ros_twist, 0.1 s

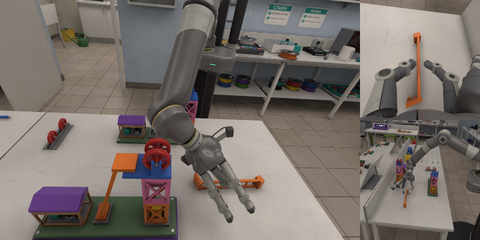R 639 241 73, -18 68 -71, 95 32 6, 19, tips 0 -23 175, 30 124 157, 0 20 178, -30 124 157. Camera 1021 162 521, -79 -19 -59, -29 95 8

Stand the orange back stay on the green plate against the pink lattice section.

twist: {linear: {x: 0.000, y: 0.000, z: 0.000}, angular: {x: 0.00, y: 0.00, z: 0.00}}
gripper: {position: 0.020}
thumb: {thumb_x: 0.000, thumb_y: 0.000, thumb_z: 0.000}
index: {index_x: 0.000, index_y: 0.000, index_z: 0.000}
middle: {middle_x: 0.000, middle_y: 0.000, middle_z: 0.000}
ring: {ring_x: 0.000, ring_y: 0.000, ring_z: 0.000}
